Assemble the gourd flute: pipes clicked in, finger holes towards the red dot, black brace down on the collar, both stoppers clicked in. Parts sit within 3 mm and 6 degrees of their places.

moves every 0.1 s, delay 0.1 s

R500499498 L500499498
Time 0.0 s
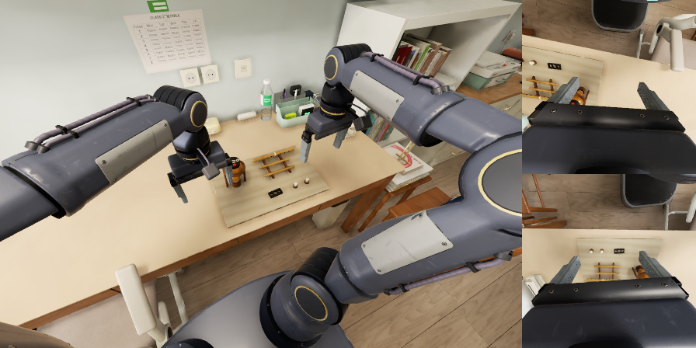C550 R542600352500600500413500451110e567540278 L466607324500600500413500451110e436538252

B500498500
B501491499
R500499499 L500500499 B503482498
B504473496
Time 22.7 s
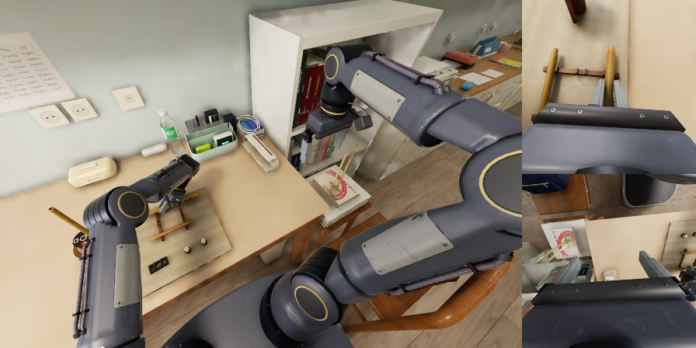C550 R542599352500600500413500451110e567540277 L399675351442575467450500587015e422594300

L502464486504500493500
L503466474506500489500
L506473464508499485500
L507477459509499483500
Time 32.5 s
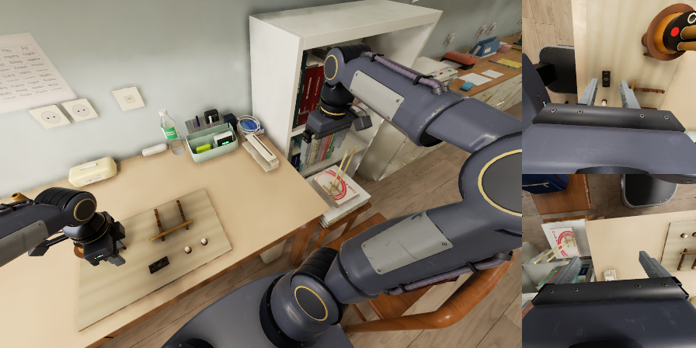C550 R542599352500600500413500451110e567540278 L406646299484598490450500587041e400548236

L512517531491500517500
L510517532491500517500
L508517533491500517500
L508517533491500516500e520531562
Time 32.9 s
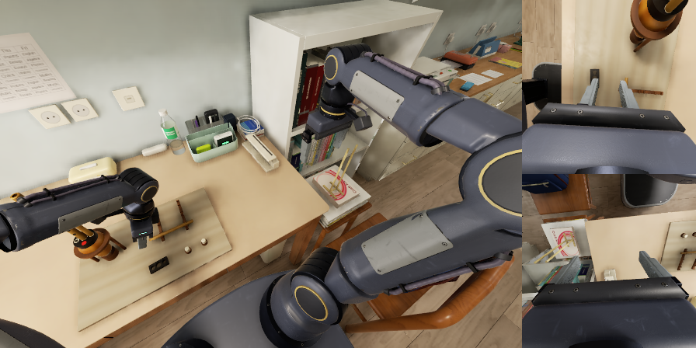C550 R542599352500600500413500451110e567540277 L409652312462590478450500587038e403558265

L508519531492500515500e524534557
L507524528493500514500e526535551
L506527523494501512497
L504524515496501508497
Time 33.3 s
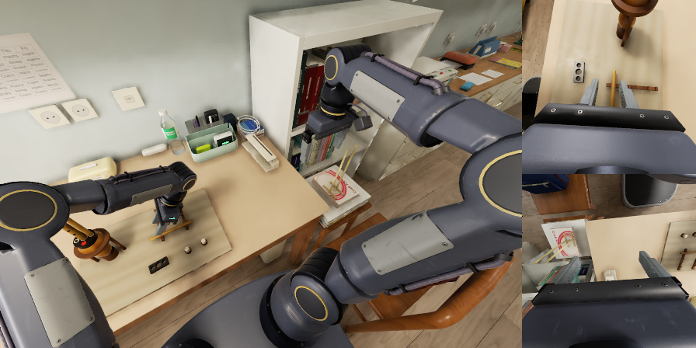C550 R542600352500600500413500451110e567540277 L413664325444576467450500587038e413573287

L502517508498500504500
L500508502499500502497
hold
hold
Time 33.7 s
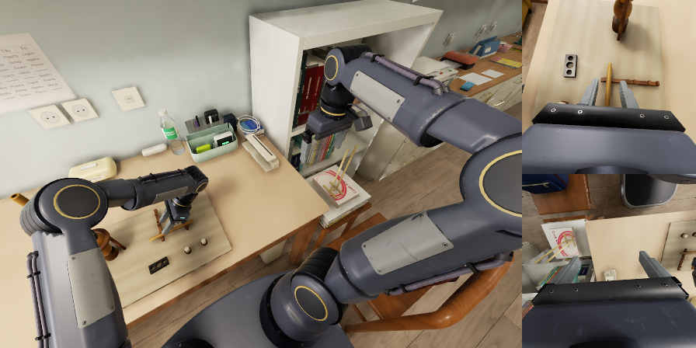C550 R542600352500600500413500451110e567540277 L413667327441574466450500587038e416578291

L500500499500500499497
L500500499500500499497
hold
hold
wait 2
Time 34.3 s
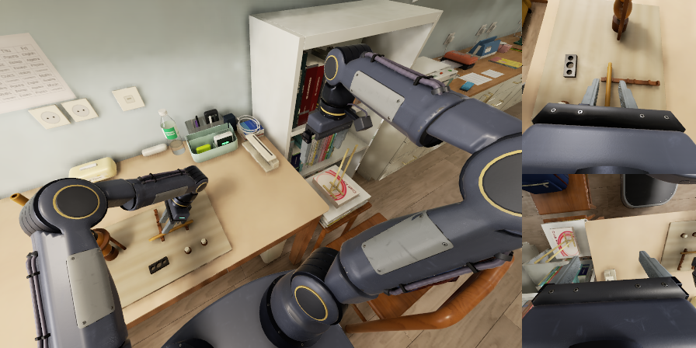C550 R542600352500600500413500451110e567540277 L413667327442574466450501587035e416578291

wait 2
L499500499
hold
L499499498
L499499498
hold
L500501499
L500507499
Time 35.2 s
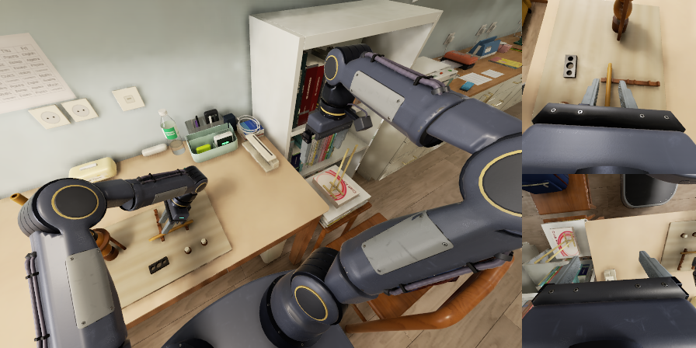C550 R542600352500600500413500451110e567540277 L413667327442574466450501587035e416578291

L500514499
L499519499501500500500
L499521499
L500517499
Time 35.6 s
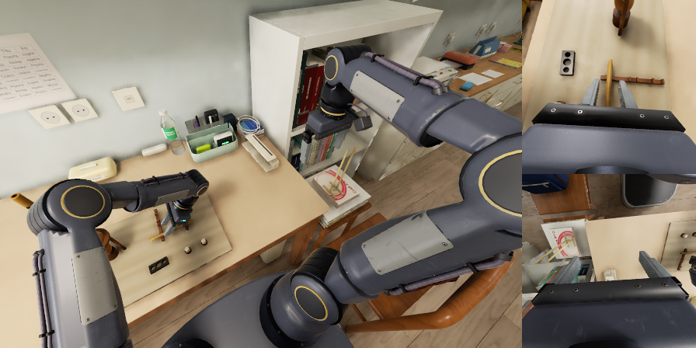C550 R542600352500600500413500451110e567540277 L413674327442574467450500587035e416582294

L500512499
L500505499
L499501499
hold
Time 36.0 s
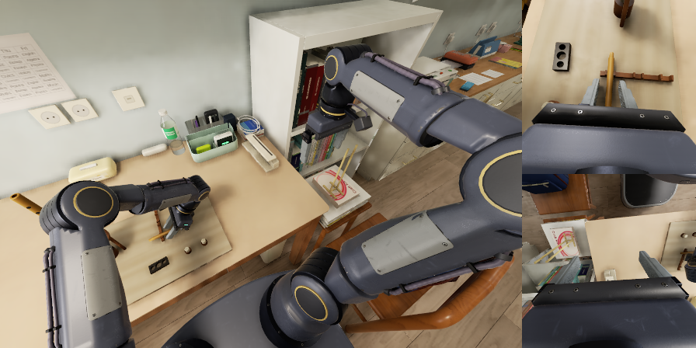C550 R542600352500600500413500451110e567540277 L413679327442574467450500587035e417584295

L500500499500500500465
hold
L500499499
hold
hold
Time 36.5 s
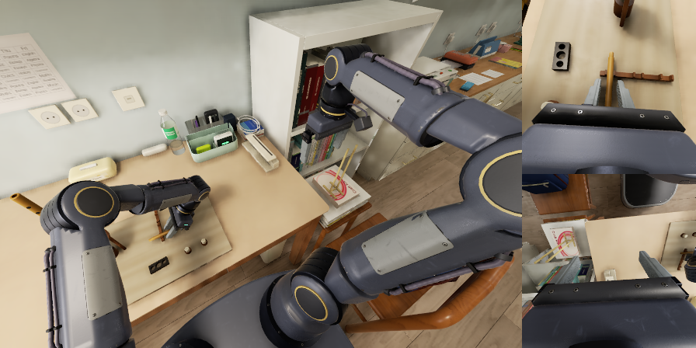C550 R542600352500600500413500451110e567540277 L413679327442574467450500587014e417584295

hold
hold
hold
L500491499
L500481499501500499500
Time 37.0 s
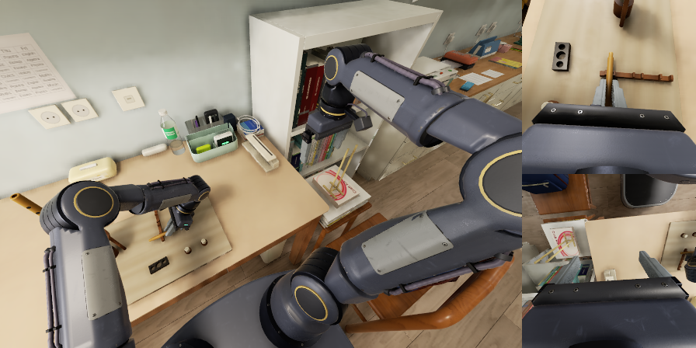C550 R542600352500600500413500451110e567540277 L413678327442574467450500587010e417583294

L499469496503500496500e488478483
L499463491504500492500
L497468485506500488500
L496474480508500485500
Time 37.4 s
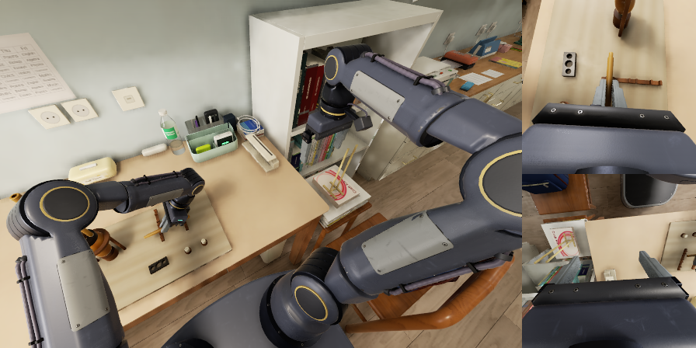C550 R542600352500600500413500451110e567540277 L412665325448580471451500587010e410571284

L496479477509499484500
L497480478509499484500
L497480478509500484500
L497479478509500483500
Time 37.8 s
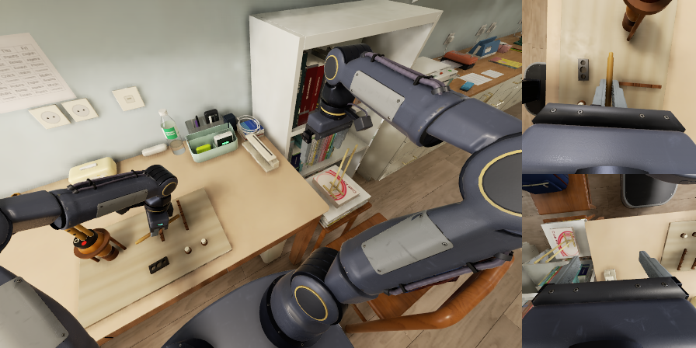C550 R542600352500600500413500451110e567540277 L411656316469593483450500587010e399559263

L497479478509500483500
L496480479509500484500
L495480479509500484500
L494480479509500484500
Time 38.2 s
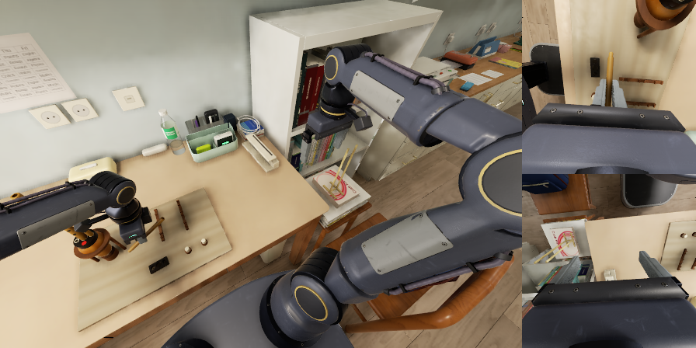C550 R542600352500600500413500451110e567540278 L410647307492600496450499587010e396551239

L490480479509500484500
L485481480509500484500
L480483481509500484500
L475484481509500484500e502500469
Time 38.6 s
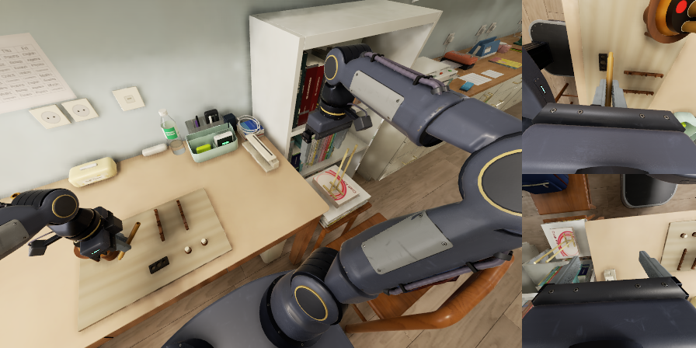C550 R542600352500600500413500451110e567540278 L404639298516598511450499587010e399547220

L470485482509500483500e498504475
L467486482509500483500e494507482
L467486483509501484500e489510485
L467486483509501485500
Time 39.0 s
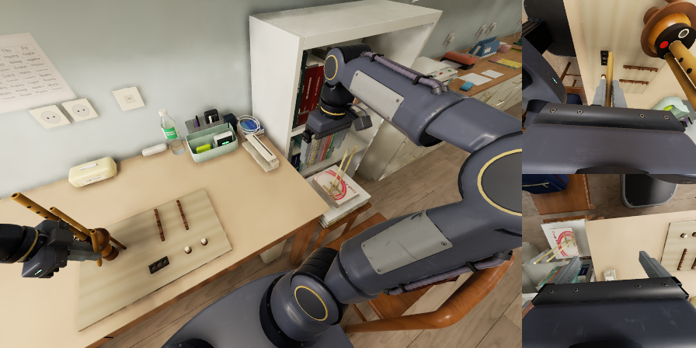C550 R542599352500600500413500451110e567540278 L390632290542587525450499586010e397550211

L465485483509500484500
L464485486509500484500
L464488502507500486500
L463491519506500489500
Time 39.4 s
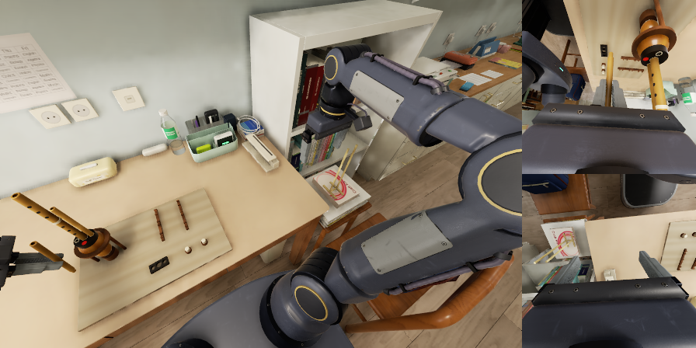C550 R542599352500600500413500451110e567540278 L374626286560571536450499586010e386560208

L469495535503500494500
L478499542501500498500
L490503538
L499505527
